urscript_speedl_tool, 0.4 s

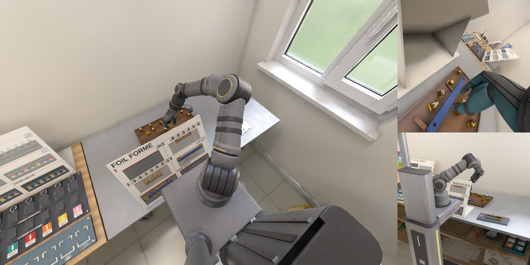R -156 653 463, 0 100 0, -82 0 -57, 13, tips 13 21 105, 13 57 106, 6 37 62. Base. Head -34 58. Camera 766, 0 84 54, 100 0 0

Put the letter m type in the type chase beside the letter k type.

speedl(in_tool([0.028, 0.270, 0.066, 0.00, 0.00, -0.21]), a=5)
rq_move(212)
set_thumb([0.000, 0.000, 0.000])
set_index([0.000, 0.000, 0.000])
set_middle([0.000, 0.000, 0.000])
set_base([0.000, 0.000, 0.000])
set_head([0.00, 0.00])
